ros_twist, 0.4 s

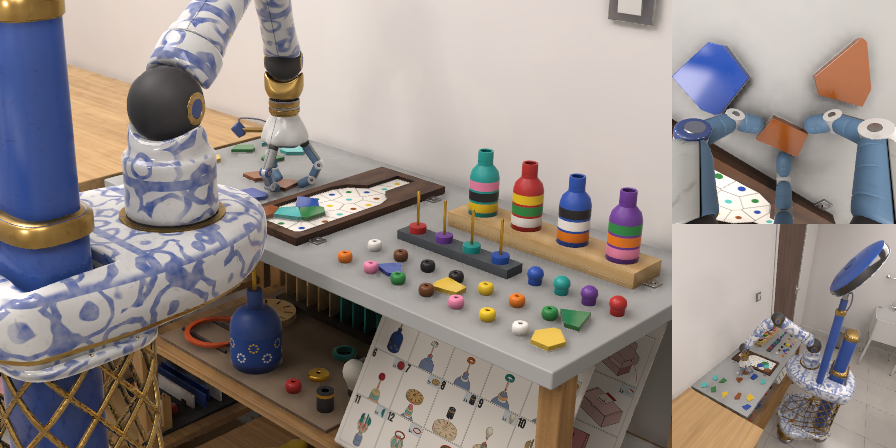R 501 250 3, 0 1 -100, 97 25 0, 49, tips 0 -33 133, 28 16 133, -28 16 134. Base. Camera -812 -1275 708, 64 67 -36, 72 -69 0

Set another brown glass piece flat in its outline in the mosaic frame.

twist: {linear: {x: 0.000, y: 0.000, z: -0.005}, angular: {x: 0.00, y: 0.00, z: -0.02}}
gripper: {position: 0.033}
thumb: {thumb_x: 0.000, thumb_y: 0.011, thumb_z: 0.000}
index: {index_x: -0.012, index_y: -0.007, index_z: 0.000}
middle: {middle_x: 0.016, middle_y: -0.010, middle_z: 0.001}
cmd_vel: {linear: {x: 0.000, y: 0.000}, angular: {z: 0.000}}
